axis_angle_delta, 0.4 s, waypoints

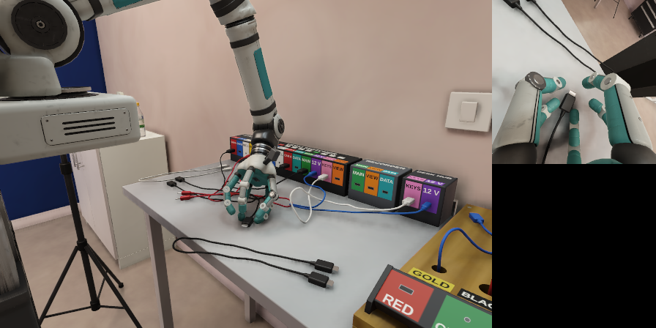R 387 -123 32, -64 -35 -68, -26 94 -23, 53, tips 0 -35 147, 33 -11 147, 21 28 147, -19 27 146, -32 -11 147. Base. Camera -31 -608 350, 62 72 -29, 75 -66 -3

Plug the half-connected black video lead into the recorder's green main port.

position: 0.4 0.2 -0.5; rotation: 0.23 0.56 0.80 0.1; gripper: 2.5; thumb: 0.0 1.7 0.0; index: -1.6 0.5 0.0; middle: -1.0 -1.4 0.0; ring: 0.5 -0.8 0.0; little: 0.9 0.4 0.0
base: 0.0 0.0 0.0
